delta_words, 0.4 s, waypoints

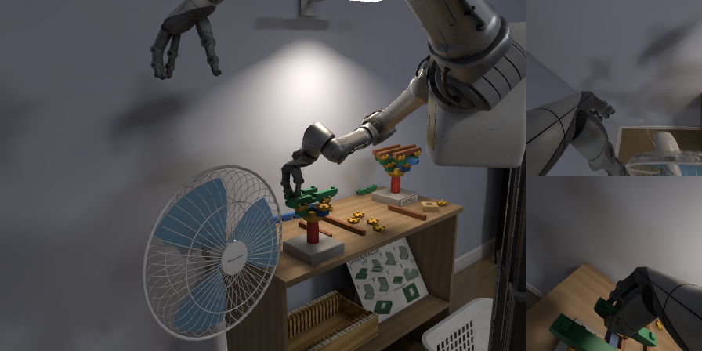R 82 419 1323, 0 100 1, -58 -1 81, 13, tips 16 35 134, 26 64 135, 7 64 135, -12 47 60. L -148 -1 867, 0 100 0, 94 0 -35, 104, tips 9 10 133, 25 -112 135, 6 -113 135, -11 -113 131. Base. Camera 629, -1 26 97, 100 5 0

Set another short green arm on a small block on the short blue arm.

R right 0 open 3t500499500i499502499m500502499r500500500 L right 0 B500500500
